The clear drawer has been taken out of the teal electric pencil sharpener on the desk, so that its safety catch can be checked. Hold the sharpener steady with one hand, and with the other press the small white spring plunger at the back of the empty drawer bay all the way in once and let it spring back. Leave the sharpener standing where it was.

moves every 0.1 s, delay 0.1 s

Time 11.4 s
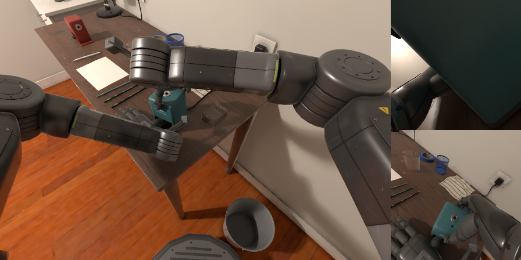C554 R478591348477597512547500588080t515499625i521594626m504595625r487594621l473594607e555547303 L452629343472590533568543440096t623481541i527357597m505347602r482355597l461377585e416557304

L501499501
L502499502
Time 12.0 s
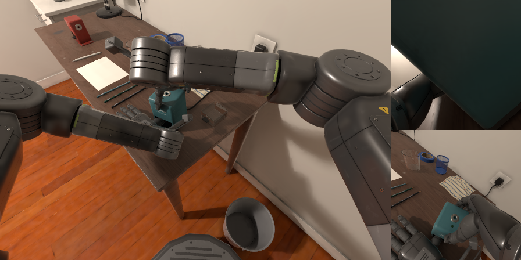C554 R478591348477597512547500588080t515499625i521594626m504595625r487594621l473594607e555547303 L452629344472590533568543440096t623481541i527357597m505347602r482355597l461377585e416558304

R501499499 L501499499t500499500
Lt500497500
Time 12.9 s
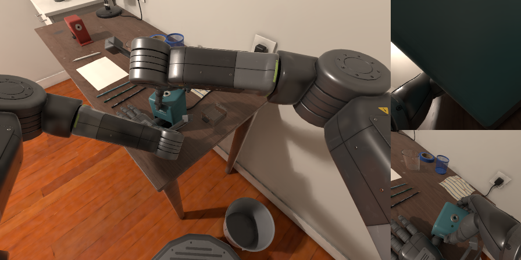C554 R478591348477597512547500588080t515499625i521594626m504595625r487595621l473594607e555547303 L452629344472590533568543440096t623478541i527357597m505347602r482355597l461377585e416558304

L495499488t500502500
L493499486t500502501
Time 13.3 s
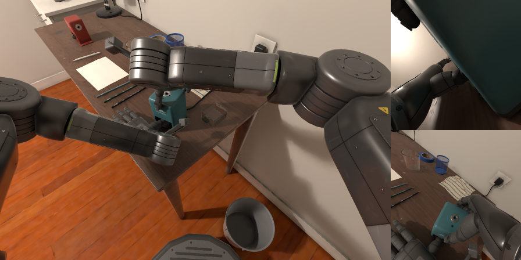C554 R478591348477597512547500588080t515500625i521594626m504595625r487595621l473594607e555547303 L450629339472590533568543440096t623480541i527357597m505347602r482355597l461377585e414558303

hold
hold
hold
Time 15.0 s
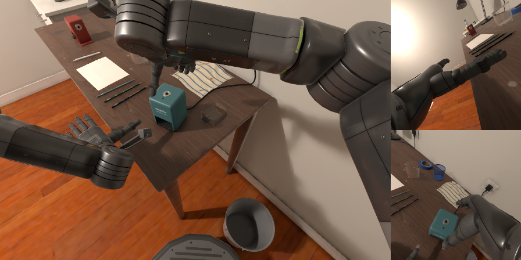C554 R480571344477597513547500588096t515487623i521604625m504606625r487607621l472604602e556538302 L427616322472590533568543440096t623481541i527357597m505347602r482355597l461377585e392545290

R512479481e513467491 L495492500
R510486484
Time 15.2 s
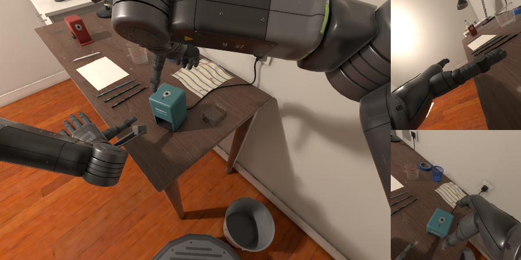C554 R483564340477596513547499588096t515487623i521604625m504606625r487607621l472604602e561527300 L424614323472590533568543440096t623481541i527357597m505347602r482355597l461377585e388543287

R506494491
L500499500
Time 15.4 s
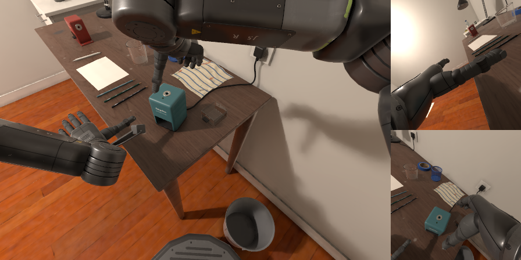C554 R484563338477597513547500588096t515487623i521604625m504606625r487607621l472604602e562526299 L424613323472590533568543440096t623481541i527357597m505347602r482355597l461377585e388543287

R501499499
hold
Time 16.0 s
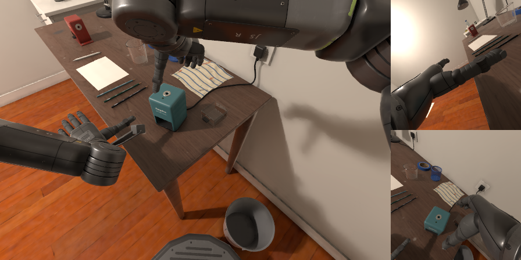C554 R485563337477597512547500588096t515487623i521604625m504606625r487607621l472604602e562525299 L424614323472590533568543440096t623481541i527357597m505347602r482355597l461377585e388543286

hold
hold
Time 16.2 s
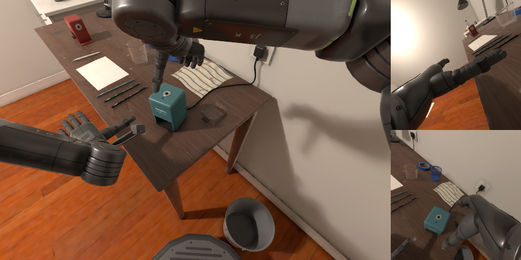C554 R485563337477597512547500588096t515487623i521604625m504606625r487607621l472604602e562525299 L424614323472590533568543440096t623481541i527357597m505347602r482355597l461377585e388543286

hold
hold
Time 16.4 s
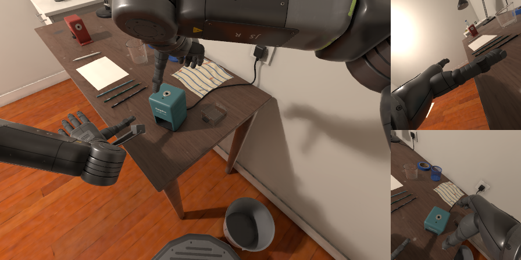C554 R485563337477597512547500588096t515487623i521604625m504606625r487607621l472604602e562525299 L424614323472590533568543440096t623481541i527357597m505347602r482355597l461377585e388543286

done
